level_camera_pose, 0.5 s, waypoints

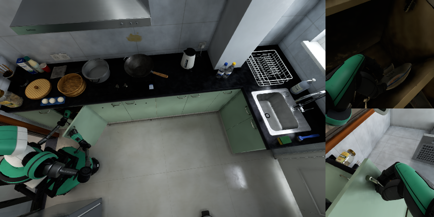R -918 1351 318, -67 26 69, -18 -97 19, 0, tips 14 45 122, 21 51 122, 5 48 125, -14 60 125, -28 56 109. L -1082 1541 652, 30 60 74, -22 80 -56, 24, tips 15 -27 124, 21 -66 125, 4 -66 125, -12 -67 122, -28 -69 109. Base. Camera 1617, 1 92 40, 100 -1 0
R270838330433526569482403519000t500500500i500500500m500500500r500500500l500500500 L230885413530560574478580444024t500500500i500500500m500500500r500500500l500500500 B500500500

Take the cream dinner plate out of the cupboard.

R270838329434526570482403519001t506531482i499488494m499491494r502487495 L235895427528561575479580443024t500499500
